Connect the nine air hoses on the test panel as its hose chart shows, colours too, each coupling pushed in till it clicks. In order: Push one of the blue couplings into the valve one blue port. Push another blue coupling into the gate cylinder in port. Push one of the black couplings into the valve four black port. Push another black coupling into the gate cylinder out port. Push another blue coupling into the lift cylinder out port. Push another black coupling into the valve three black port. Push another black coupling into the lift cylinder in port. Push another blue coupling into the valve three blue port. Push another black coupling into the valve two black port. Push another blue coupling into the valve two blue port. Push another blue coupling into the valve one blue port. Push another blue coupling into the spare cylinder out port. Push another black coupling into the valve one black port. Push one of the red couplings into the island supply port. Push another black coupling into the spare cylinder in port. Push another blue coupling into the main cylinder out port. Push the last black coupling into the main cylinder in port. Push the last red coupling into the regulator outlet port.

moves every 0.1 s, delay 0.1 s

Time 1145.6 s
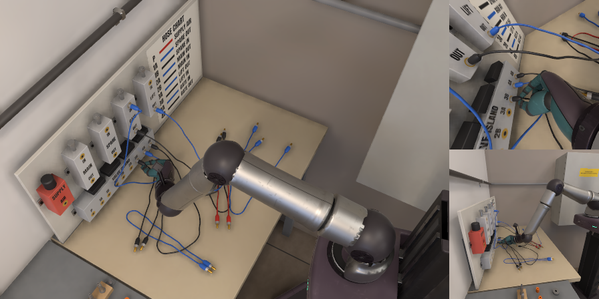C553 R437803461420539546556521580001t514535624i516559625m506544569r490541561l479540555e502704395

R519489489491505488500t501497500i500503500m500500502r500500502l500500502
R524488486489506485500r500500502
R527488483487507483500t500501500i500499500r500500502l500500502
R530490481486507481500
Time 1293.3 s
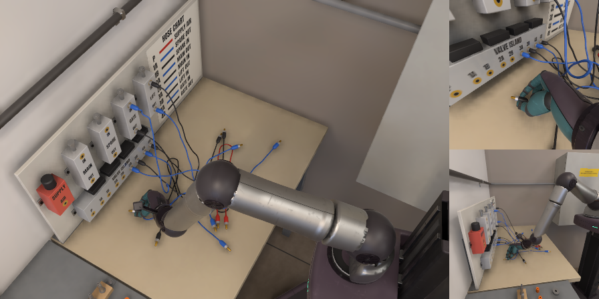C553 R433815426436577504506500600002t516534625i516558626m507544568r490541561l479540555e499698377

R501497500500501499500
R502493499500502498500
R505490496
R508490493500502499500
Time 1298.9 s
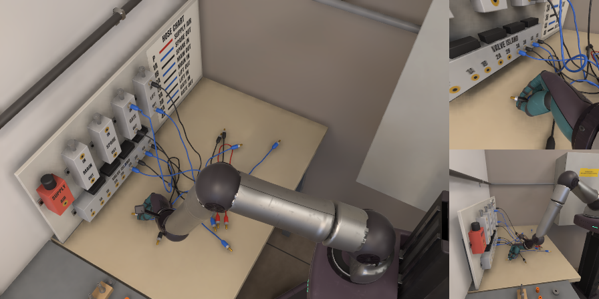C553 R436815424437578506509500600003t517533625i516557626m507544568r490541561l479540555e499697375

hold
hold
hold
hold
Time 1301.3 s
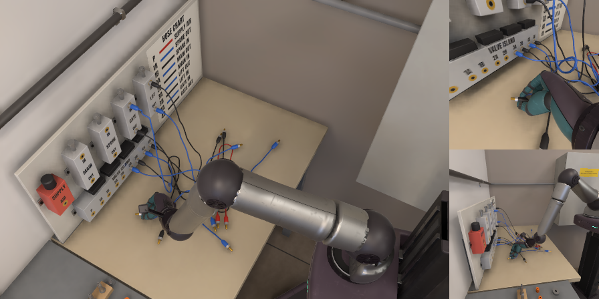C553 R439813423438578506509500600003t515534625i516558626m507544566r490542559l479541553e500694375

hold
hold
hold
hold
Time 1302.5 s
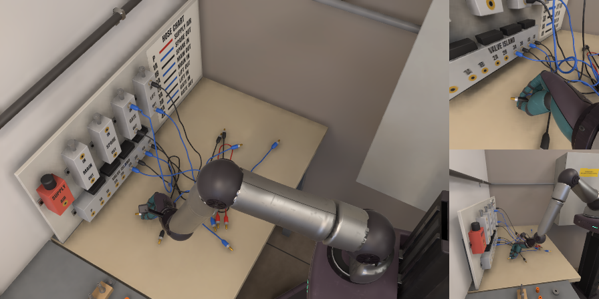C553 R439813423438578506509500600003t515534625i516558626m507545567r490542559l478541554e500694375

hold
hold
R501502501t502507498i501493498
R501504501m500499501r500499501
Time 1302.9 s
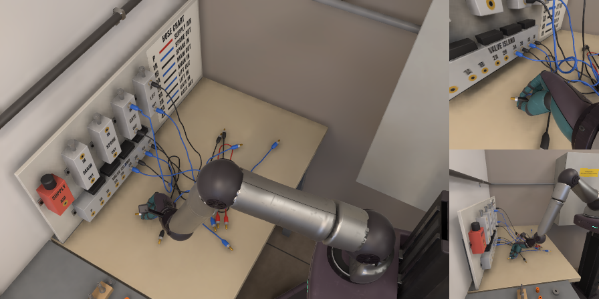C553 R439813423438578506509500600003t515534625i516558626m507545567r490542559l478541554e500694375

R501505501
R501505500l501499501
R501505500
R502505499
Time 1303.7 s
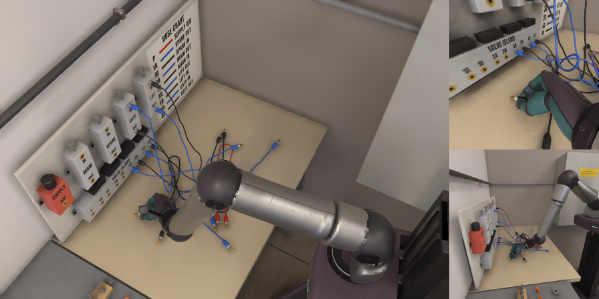C553 R438815424437577506509500600002t518533625i516558626m507544568r490541561l479540555e500696376

Rt498506499
Ri501495499
Rt499504499i501496499
R503503499t500502499i500499499
Rt500499500i499501500
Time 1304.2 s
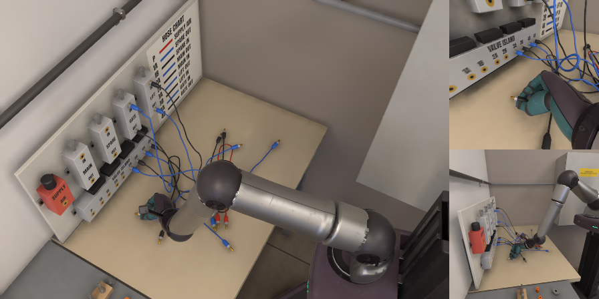C553 R438815424437577506509499600003t517533625i516557626m507544569r490541561l478540556e500696376

R502502499t500497500i499503500
Rt500496500i499504500
hold
Ri499504500
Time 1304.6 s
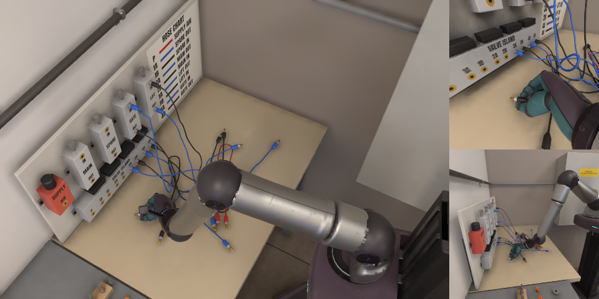C553 R438815424437578506509500600006t518530625i516558626m507544569r490541561l478540556e500696376

Ri499504501
Ri499505501
hold
Rt499502500i498506501
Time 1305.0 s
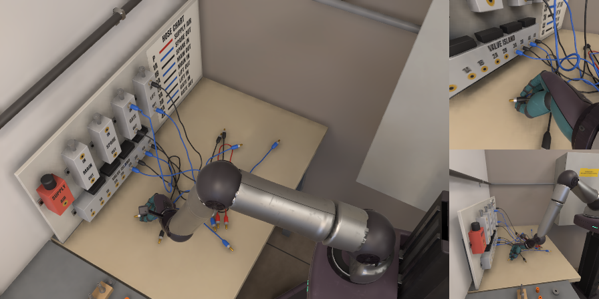C553 R438815423437578506509500600008t518528625i516560625m507544569r490541561l478540556e500696376

hold
Rt497507499i499497500m499500505r500499505l500499504
Rt497507499i500496500
Rt498507499i501495500
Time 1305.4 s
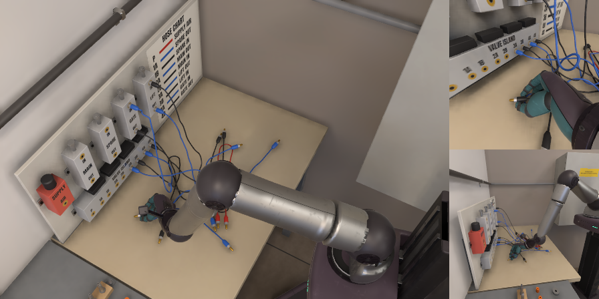C553 R438815423437578506509500600006t517531625i516560626m506543570r490541563l478539556e500696376

Rt499505498i501496498m500500501
Rt499509497i501492497m500500498r500500497l501501498
Rt500513496i502488495m500500497
Rm500500497r500500497l501501497
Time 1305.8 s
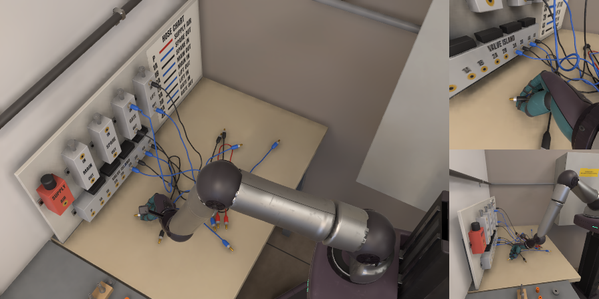C553 R438815423437578506509500600003t517533624i516558625m506544574r490540566l478539559e500696376

Rm500500497r500500497l501500498
Rt499512496m500500497r500500497l500500498
Rm500500497r500500497l500500498
hold
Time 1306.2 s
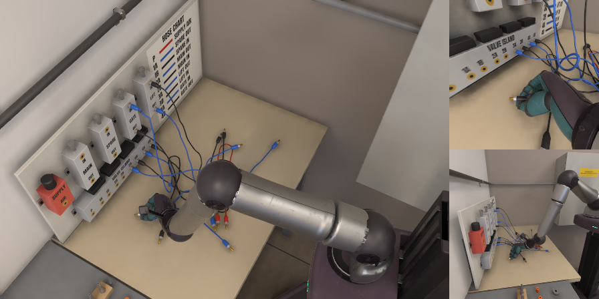C553 R439815424437578506509500600002t518534624i517558625m506544570r490540562l479540556e500696376

Rm500500497r500501497l500501498
hold
Rm500500497r500501497l500501498
hold
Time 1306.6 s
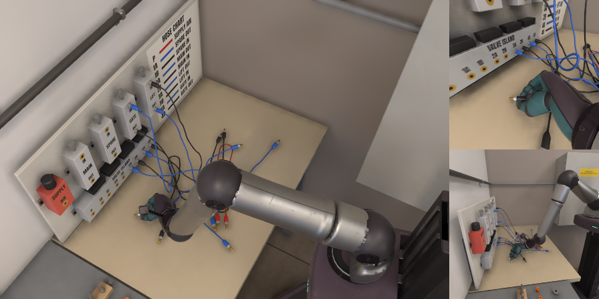C553 R439815424437578506509500600002t518534624i517558625m506544566r490541558l478541553e500696376

Rt499513496i501487496m500501497r500501498l500501498
R502497500500502500500t499515495i501486495
R501493501500504501500i502486495r499502499
R499485504501509502500t500515495
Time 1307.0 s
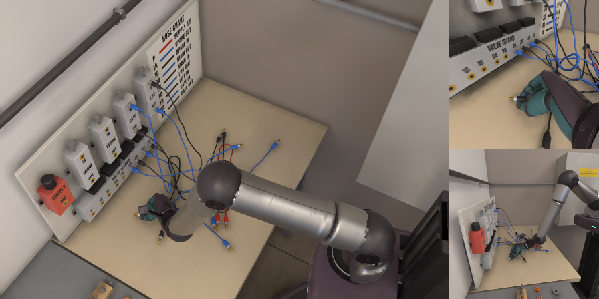C553 R439815423437578506510500600003t517534624i516558625m506545563r490542556l478542551e500696376

R494477508501513503500t500510497i502490497
R491474512501517504500t500506498i501494498
R488476516501518504500m500500501r500500501l501500501
R487480521501519503500e499503501
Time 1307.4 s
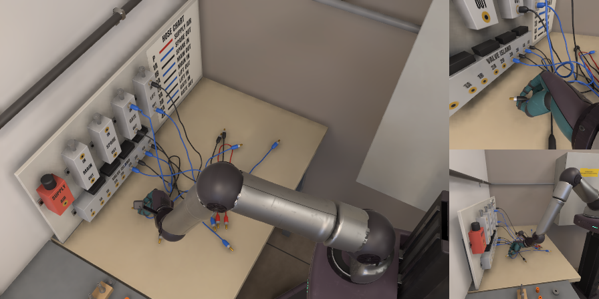C553 R437809426436576515523499597003t517533624i516558626m506545563r490543556l478542551e500694373

R488484525501519503500l501499501
R490488527501520503500
R492491529501519504500
R494493528501516503500
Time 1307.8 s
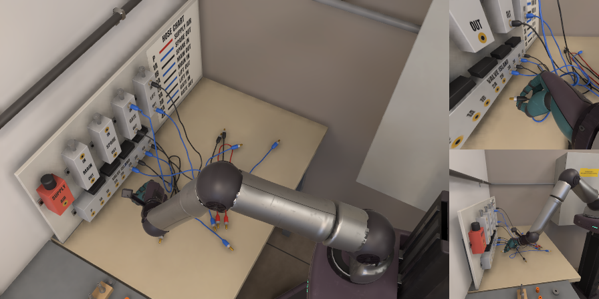C553 R433804434438573529542499591004t517533624i516558625m506545564r490543557l479541552e500695374

R495495527501512502500
R496497522
R497498518
R498498511
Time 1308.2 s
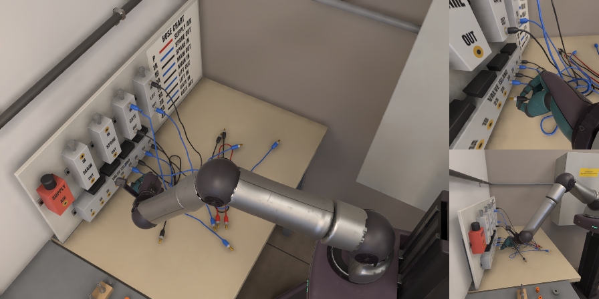C553 R431802442441572537553500585004t517533624i516558625m506545564r490543557l479541552e499699379

hold
hold
hold
hold
R499500501500506501500t501507499m500500501
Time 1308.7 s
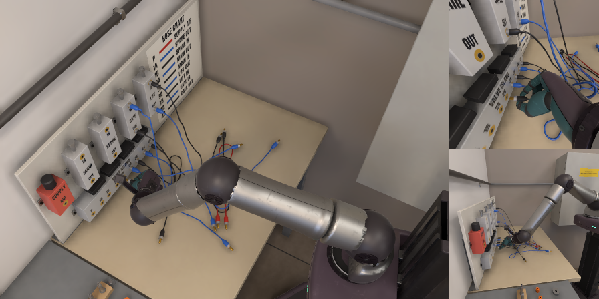C553 R430802444441572538554500584004t517533624i516558625m506545564r490543557l479541552e499699380

R496500501501512502500
R495500502501512502500
R495500502501509501500
R497500502
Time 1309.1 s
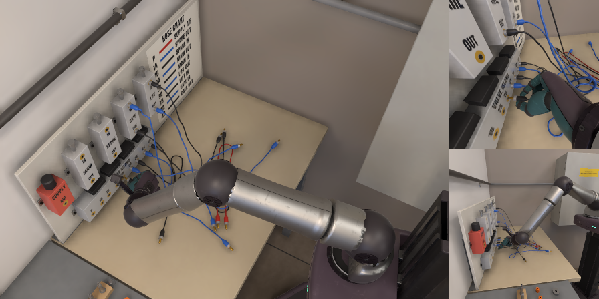C553 R429802445444570544561500579003t517533625i516558625m506545564r490543557l479541552e499702381

R497499502
R498499502
R498499502
hold
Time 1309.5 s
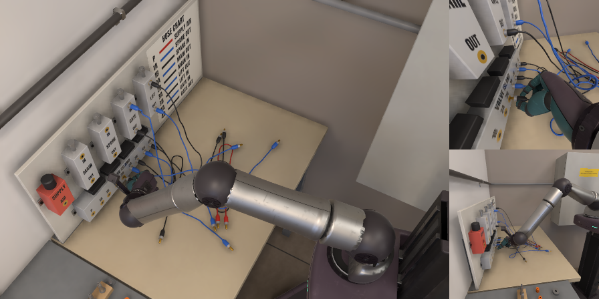C553 R428802445445570545564500577003t517533625i516558625m506545564r490543557l479541552e498705381

Rt501509497i501491497m500500499
Rt502511496i501489496r500500499l500501499
Rt503512496i502488496
Rt502513496i502486495m500500499
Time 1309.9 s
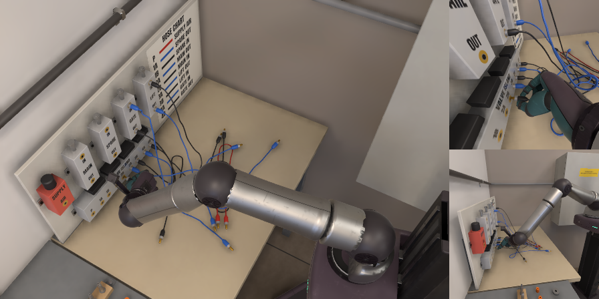C553 R428802445445570545564500577003t516534624i516558625m506545564r490543557l478542552e498705382

Rt503515495i503485494
Ri503484494
R502499500
R503499499
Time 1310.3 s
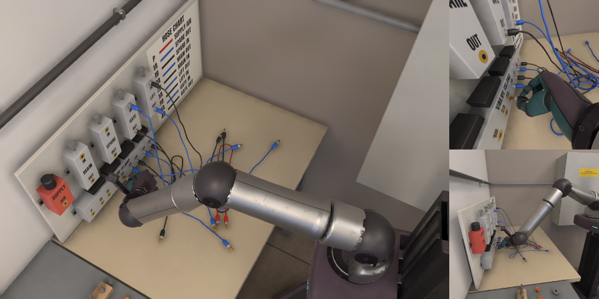C553 R428802445445570545564500577002t517534624i516558625m506545563r490543556l478542551e498705382

R503499499500497501500
R503499499500495501500t502513496i502487495
R503499499500495500500t500508498i501492498
Rt499507498i500494498
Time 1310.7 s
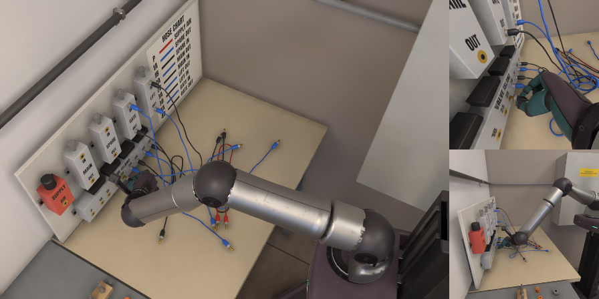C553 R428802445444570544561500579002t519534624i517557625m506545563r490543556l478542551e498704381

hold
Rm500500501
Rt500507498r500500501
hold
R502499500499499500500
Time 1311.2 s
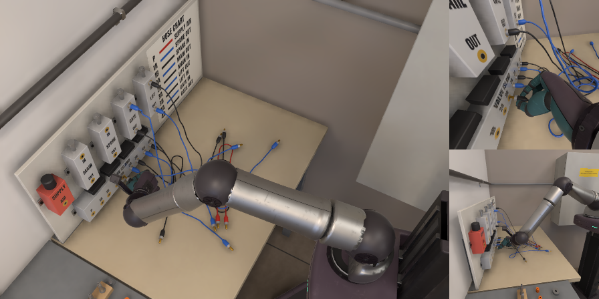C553 R428802445443570543560500580003t518534624i516558625m506545564r490543557l478542551e498703381

R502499501499494499500
R501499502498490498500
R500499503498490498500
R499499503
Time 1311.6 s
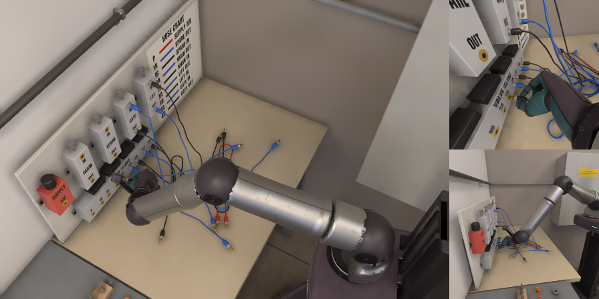C553 R428802445442571539555500584003t518534624i516558625m506545564r490543557l478542551e499701381

R498499503
R498499502
hold
hold
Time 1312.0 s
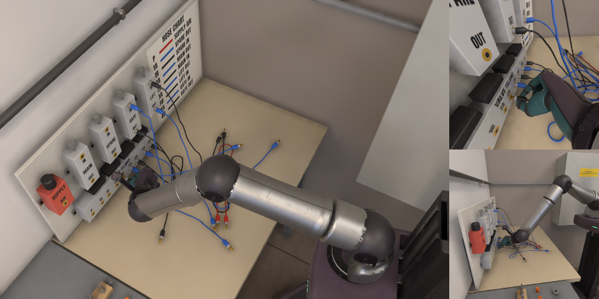C553 R427802446441572535551500586003t518534624i516558625m506545564r490543557l478542551e500700382

hold
R500499501t499507498i501491497
R499499501t499508498r500500499
Rm500500499
R498499501
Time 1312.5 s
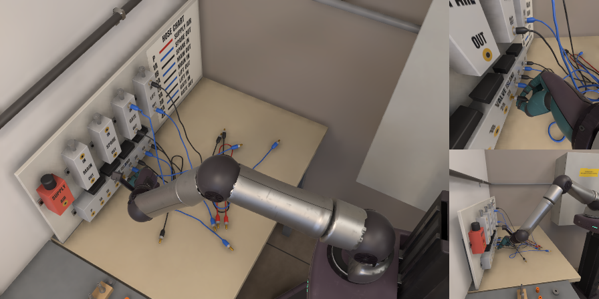C553 R427802446441572535551500586003t517534624i516558625m506545564r490543557l478542551e500701383

R499499501500501500500t501509498i502490497r500501499
R499499501t501511497i502488496
R499499501t501513496i502487495
Rt501514495i502485494
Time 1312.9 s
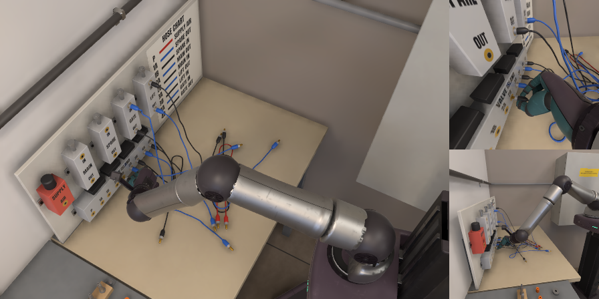C553 R427802446441572536552500585003t517534625i516558625m506545563r490543556l478542551e500701383

R498500501t502516494i503483493
R498500502t502518493i503482492
R498500502500501500500
R497499502
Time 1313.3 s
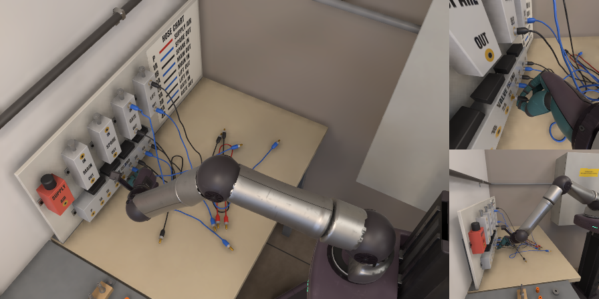C553 R427802446441573536552500585002t517534624i516557625m506545563r490543556l478542551e499701383

Ri503482493
R497499502
R497500502
R496500502
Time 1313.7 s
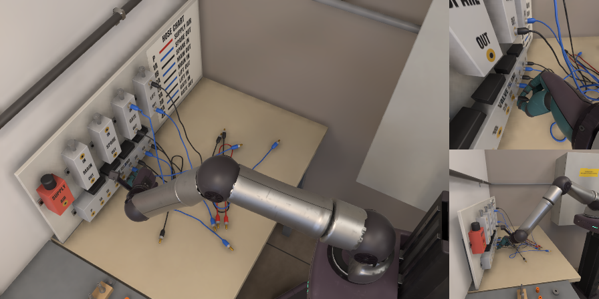C553 R426802446442573537553500585002t516535624i516558625m506545563r490543556l478542551e499702383

hold
hold
hold
R500499501t502513496i502485495
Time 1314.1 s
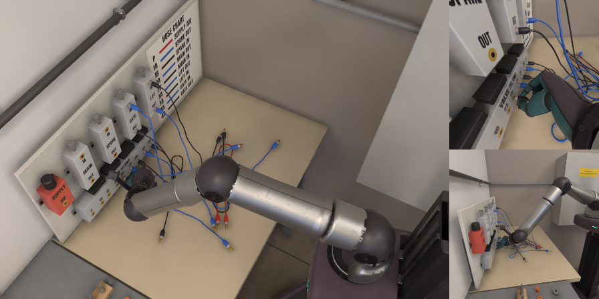C553 R426802446442573537553500585002t516535624i516558625m506545563r490543556l478542551e499703384

R502500500500500502500t501504499i501495499
R505501499501501507500t500499500i500501500
R507502497501502513500t500497500i500503500
R509503496502503517500e495501480
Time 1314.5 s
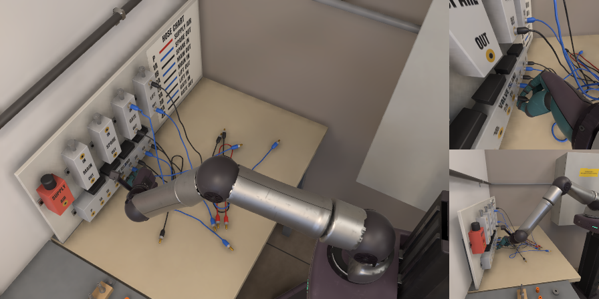C553 R426802446440571537553501584004t516533624i516560626m506545563r490543556l478542551e499702383

R511503494502504520500e493504476
R511504494502505521500m500500501r500500501
R511504494502505521500t499499500i499501500m500500502r500500503l500500503
R509504496503505521500m500497504r500500504
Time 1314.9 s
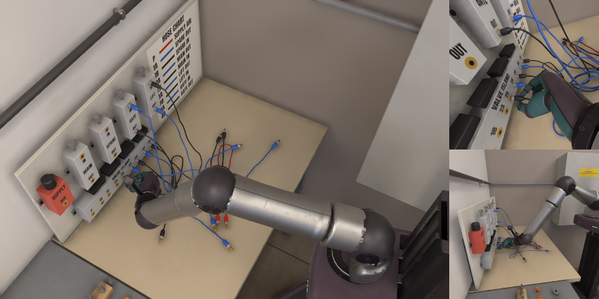C553 R428803445428556541556511582007t516532624i516561626m506545563r490543556l478542551e498703377

R507503497503505520500i500501500m500499507r500499504l500499504
R505502498502503515500i500501500m500500504l501497504
Rm500500503r500497505l501497504
Rm500500502
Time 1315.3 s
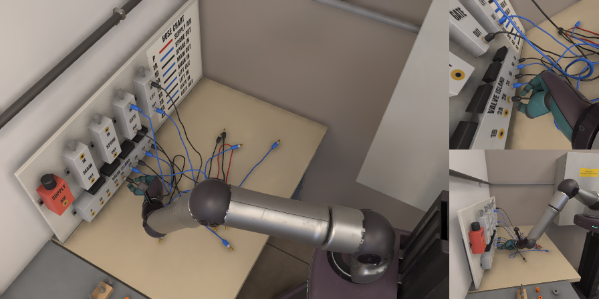C553 R430804444421541546556520580007t515531624i515563626m506543569r490542561l479540556e496706371

R502500500500500502500l500500502
Rm500500502r500500502
Rm500500502l500500501
R501499501m500500502
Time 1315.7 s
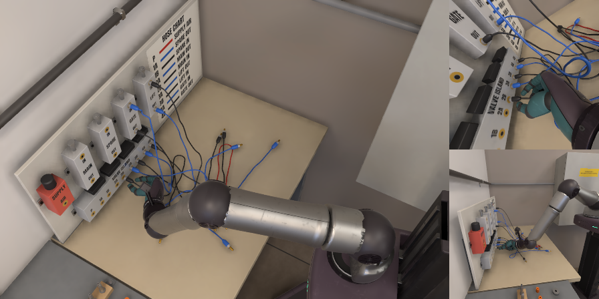C553 R430804444420539546556521580007t515531624i515563626m507543571r490540565l479539559e496707370

Rm500500502
Rm500501502
hold
R501499501
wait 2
R501499501t500504500i501494500
R501499501500501500500
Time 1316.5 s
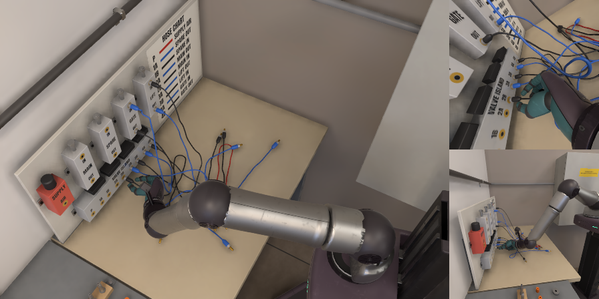C553 R430803444420539546556521580008t515531624i515563626m507544574r490540566l479539559e496707371

Ri500494500
Rt499503500i500494500
Rt499503500i500494500
Rt500499500i501494499
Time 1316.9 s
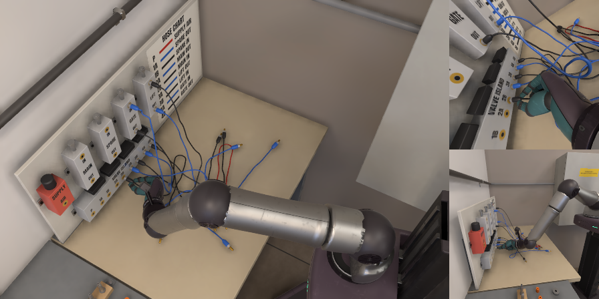C553 R430803444420539547557521580000t515535624i516556626m507544574r490540566l479539559e496707371

Rt501506498i502491497m500500499
R500499501t501513496i502486495m500500497r500500497l500501498
R499499501t502519494i503482493l501500497
R498498502m500500497r500500497l501501497
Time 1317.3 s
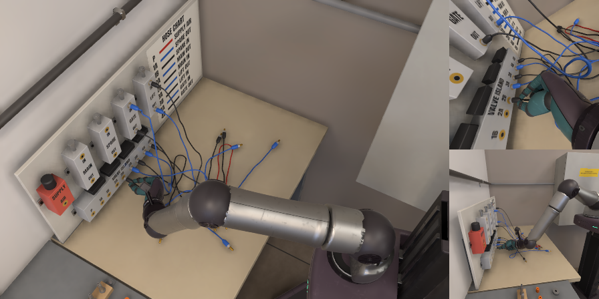C553 R430803444420539547557521580000t515535624i516553626m507544572r490540564l478539558e496707371

R496498502t502519494i503481492m500500497r500500497l501501498
R494498503m500500497r500500497l501501498
R493497503m500500497r500500497l500500498
R491497504t502519493i501480491m500500497r500500497l500500498
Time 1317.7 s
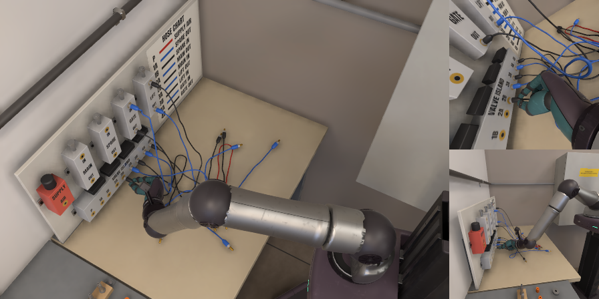C553 R430803444421539547557521579000t514536624i519553626m507544569r490540561l479540555e496707371

R490497504
R489497504m500500497r500501498l500501498
R488497505
R487497505
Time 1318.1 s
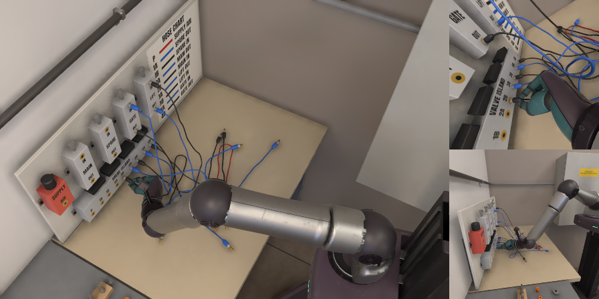C553 R429803445421539547557521579000t512537624i516554626m507544565r491541558l479541553e496707372

Rm500501498r499501499l500501499
hold
hold
Rr500501499
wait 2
R496498502t505515495i504482493m500500501
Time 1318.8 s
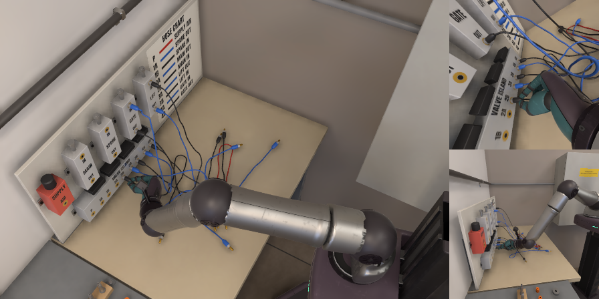C553 R428803445421539547557521579000t512537624i516554626m507545563r490542556l478542551e496708372

R502499501t504506498i501493497m500499505r500498502l501498502
R503498501t502495500i497506499m500498508r500498507l501498506
R505499499502499499500t504490501i492515500m500500506r500498509l501498507
R504494491509497493500t505490501i496514499m499500506l500499505
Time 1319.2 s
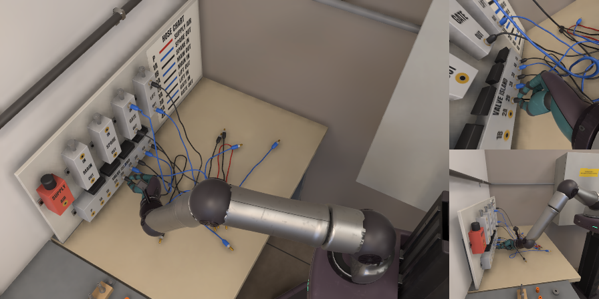C553 R428802445420539547557521580000t511536624i520554626m507544568r490540559l479540554e496707372

R504486483516494487500i496509500m500500504r500501503
R504482473515488486500t500498500i498502500m500500502r500500501l500500501e500492469
R504482467509483487500m500500501r500500501l500500501
R504486465502479489500
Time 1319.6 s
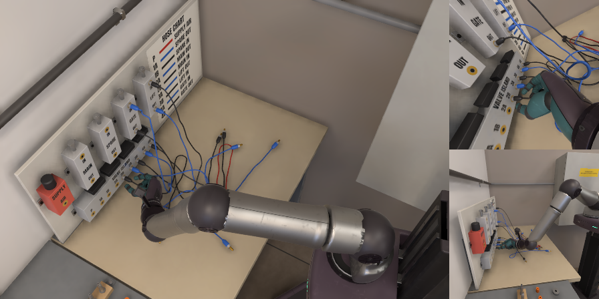C553 R429800441422541547554506584014t516527624i515567625m507544573r490540566l479539559e495706367

R505490465498477491500i500499500
R506495467497476491500
R507498468497476491500
R509500470498476491500
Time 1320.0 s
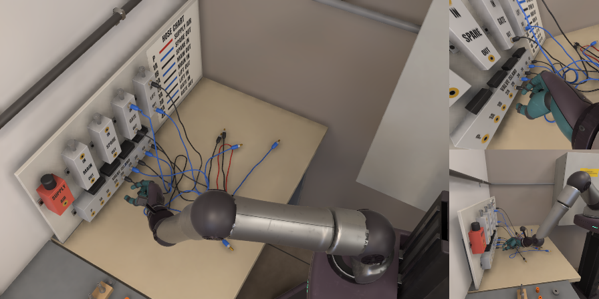C553 R430797430418549529533500594013t515527624i515566625m506543574r490540566l479539559e498698360

R510500472498476491500
R512501474498475492500
R513502476499475492500
R514503478499475493500
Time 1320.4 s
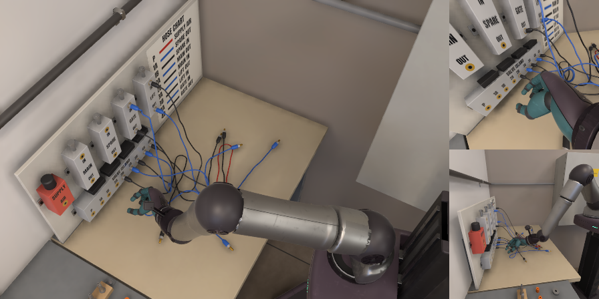C553 R432797420418557507508499600013t515527624i515566625m506543574r490540566l479539559e501692361

R515503479500475493500
R516504481501474493500e508488527
R516504484501474494500e508490528
R516505486501474494500
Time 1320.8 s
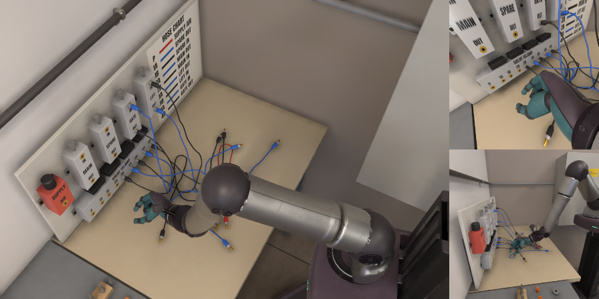C553 R437798413424564486482500598013t515527624i515566625m506543574r490540566l479539559e503687368

R516505489501474494500
R516505491502474494500
R516504493503474495500
R515505495503474496500
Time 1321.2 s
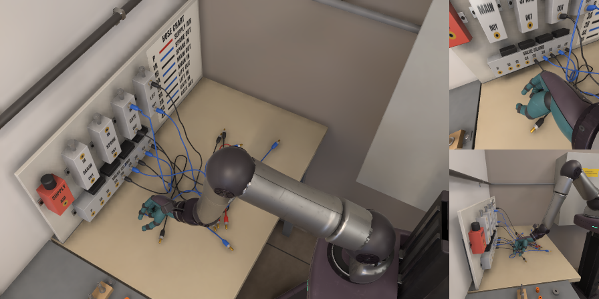C553 R442800408435569468456500590013t515527624i515566625m506543574r490540566l479539559e506684377

R515506497503475496500
R515506499503475496500
R514506500503474496500
R514507502504474496500e505506523
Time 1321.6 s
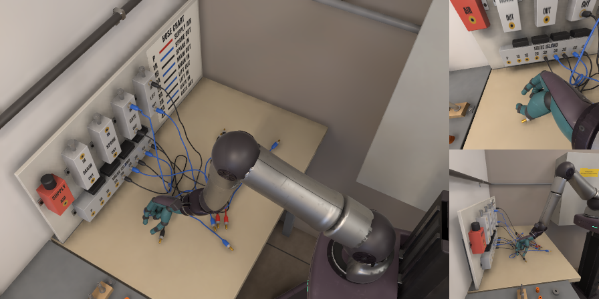C553 R446802406448573455434499575013t515527624i515566625m506543574r490540566l479539559e508684386

R514508503504474497500e503509520
R514509505504476497500
R513510505503478497500
R511511506503483498500
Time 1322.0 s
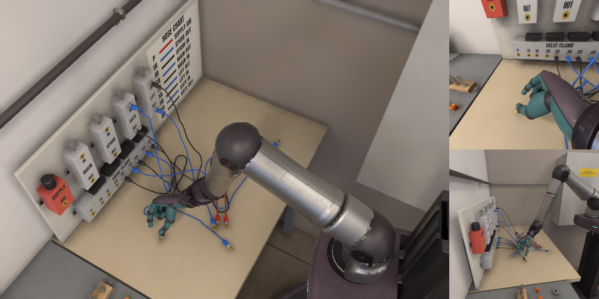C553 R451805407464577446416499555013t515527624i515566625m506543574r490540566l479539559e509686393

R509512506502487499500
R507509504
hold
hold
